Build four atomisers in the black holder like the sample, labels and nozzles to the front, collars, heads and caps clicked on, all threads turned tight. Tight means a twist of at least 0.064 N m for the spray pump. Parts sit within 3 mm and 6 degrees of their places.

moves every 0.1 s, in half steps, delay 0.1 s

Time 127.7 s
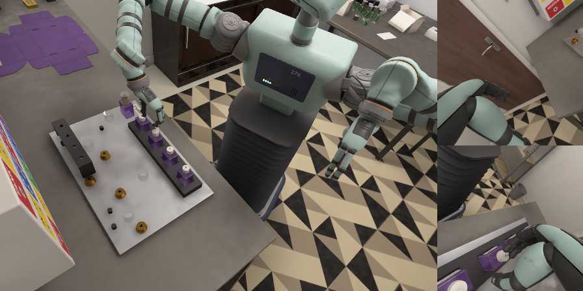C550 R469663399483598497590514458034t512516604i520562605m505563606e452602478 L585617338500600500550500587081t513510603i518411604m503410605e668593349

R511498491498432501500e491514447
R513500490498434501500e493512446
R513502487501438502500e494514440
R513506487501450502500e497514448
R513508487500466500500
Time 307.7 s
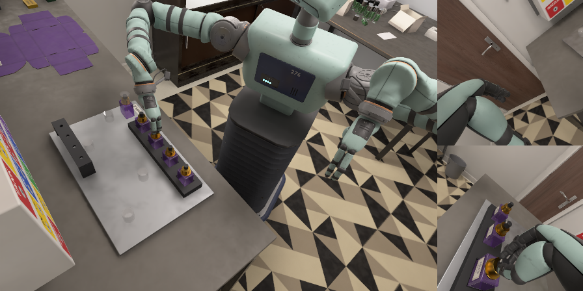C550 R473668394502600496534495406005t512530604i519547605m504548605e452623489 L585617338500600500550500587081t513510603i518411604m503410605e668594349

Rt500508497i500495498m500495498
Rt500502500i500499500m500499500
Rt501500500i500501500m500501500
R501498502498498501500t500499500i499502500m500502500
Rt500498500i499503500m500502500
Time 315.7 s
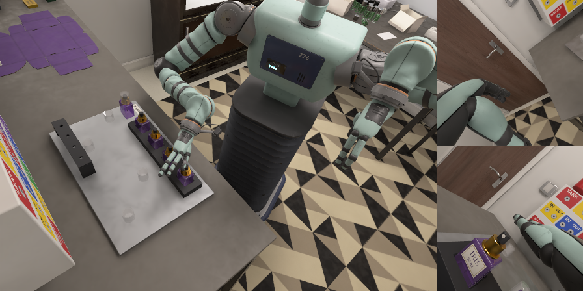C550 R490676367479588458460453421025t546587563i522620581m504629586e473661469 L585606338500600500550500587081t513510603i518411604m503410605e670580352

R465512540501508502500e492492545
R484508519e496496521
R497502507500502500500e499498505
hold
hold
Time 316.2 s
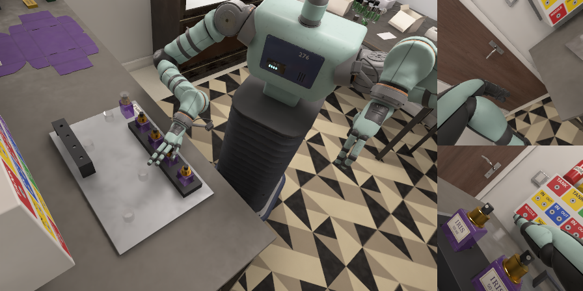C550 R485678372477588459457453423025t546587563i522620581m504629586e472660475 L585606338500600500550500587081t513510603i518411604m503410605e669580352

R503506501
R503516501
R503518501
R501514502
R501512502
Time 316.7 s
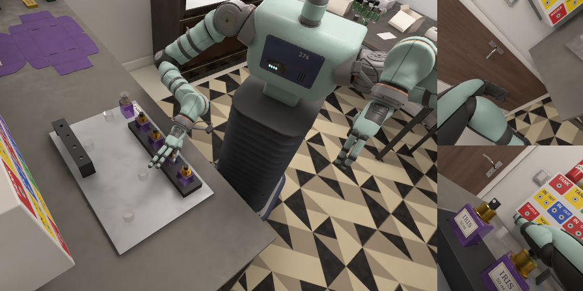C550 R485682372477588459457453423025t546587563i522620581m504629586e473661476 L585606338500600500550500587081t513510603i518411604m503410605e669580352

R501512502
R501510502
R501510502
R498514501
R498516501
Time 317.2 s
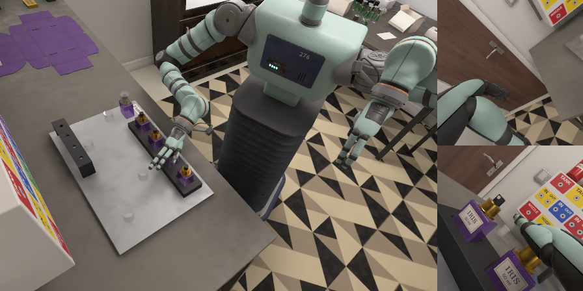C550 R485683372477588459457453423025t546587563i522620581m504629586e473662476 L585606338500600500550500587081t513510603i518411604m503410605e669580352

R498518501
R498520501
hold
hold
R498510501
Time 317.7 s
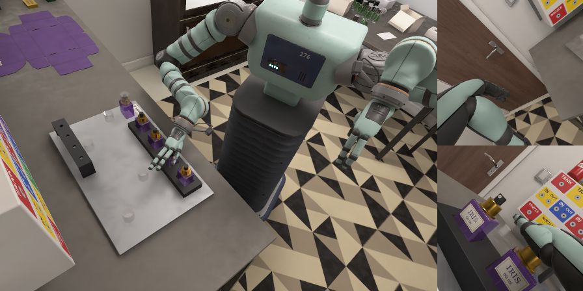C550 R485684372478589460457454422025t546587563i522620581m504629586e473662476 L585606338500600500550500587081t513510603i518411604m503410605e669580352

R498498501
R498486501
R500474500e493494497
R501470502497500502500e492492495
R502474503e495494496
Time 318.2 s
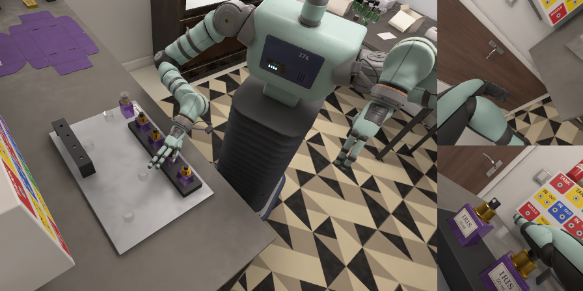C550 R485680372477588459457453423025t546587563i522620581m504629586e472661475 L585606338500600500550500587081t513510603i518411604m503410605e669580352

R502484503
hold
hold
R485490518
R468484540
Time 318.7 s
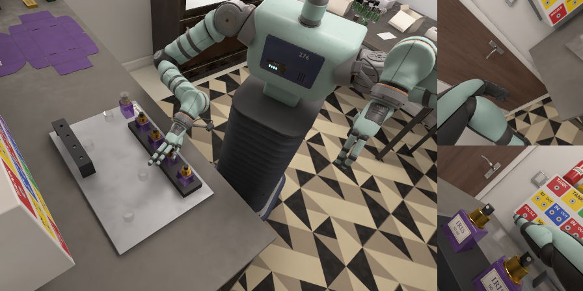C550 R484677373477588459457453423025t546587563i522620581m504629586e471660477 L585606338500600500550500587081t513510603i518411604m503410605e669580352

R452488559
R445496568e469438580
R455504557
R470510539
R484508519500500500500
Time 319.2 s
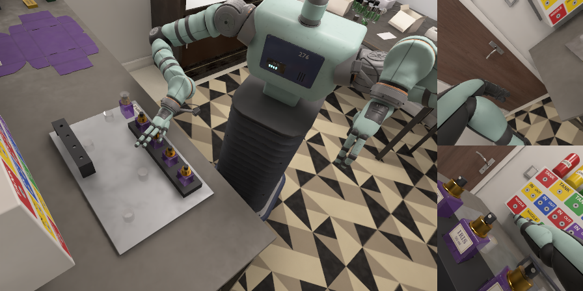C550 R473677387477588458458453423025t546587563i522620581m504629586e466648492 L585606338500600500550500587081t513510603i518411604m503410605e670580352

hold
hold
hold
R504508502
R504516502
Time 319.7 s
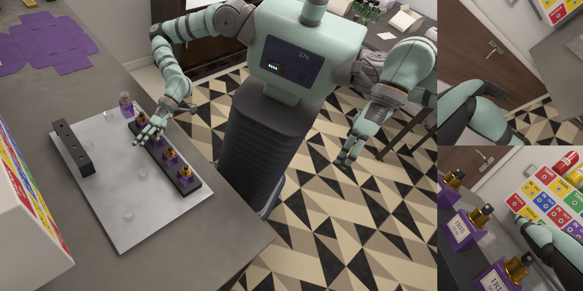C550 R472679388477588459458453423025t546587563i522620581m504629586e466647495 L585606338500600500550500587081t513510603i518411604m503410605e669580352

R502518503
R501516502
R501512502
R501510502502498499500
R503506501502488499500
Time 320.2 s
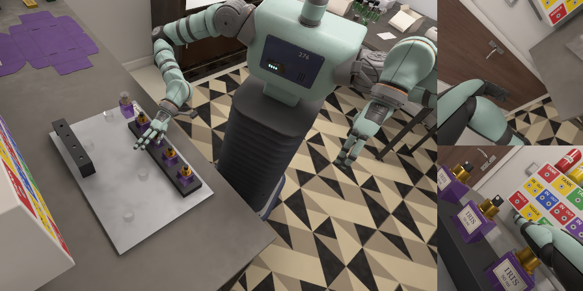C550 R472683389478588459458453422025t546587563i522620581m504629586e467649496 L585606338500600500550500587081t513510603i518411604m503410605e669580352

R503504501500478500500
R503504501500474500500
R503504501500474500500
R501508502500484500500
R501510502
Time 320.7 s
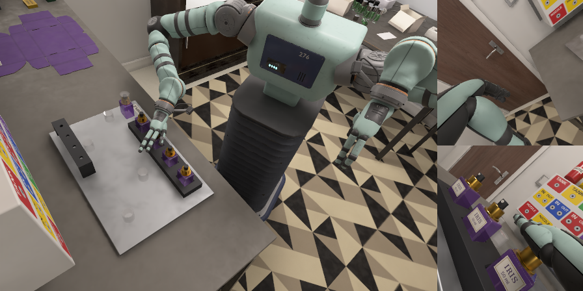C550 R473683388486589456474454415025t546587563i522620581m504629586e463640497 L585606338500600500550500587081t513510603i518411604m503410605e669580352

R500514500
R498516501
R498518501
R497522499
R497522499497500499500
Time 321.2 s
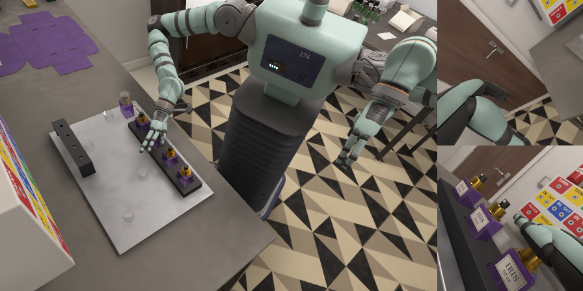C550 R473684388486589456475454415025t546587563i522620581m504629586e463640497 L585606338500600500550500587081t513510603i518411604m503410605e669580352

R498520501
R497510499
R497498499e497496499
R497486499497500499500
R500476500
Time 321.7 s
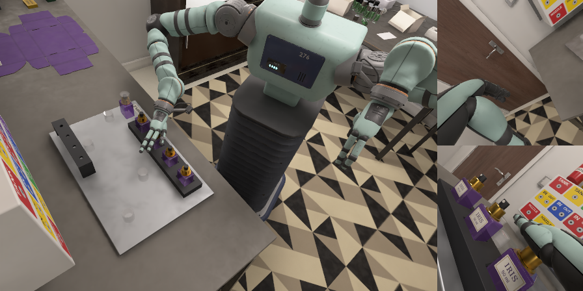C550 R473683388487589456474454415025t546587563i522620581m504629586e462639497 L585606338500600500550500587081t513510603i518411604m503410605e669580352

R503470501
R504474502
R502484503
hold
hold
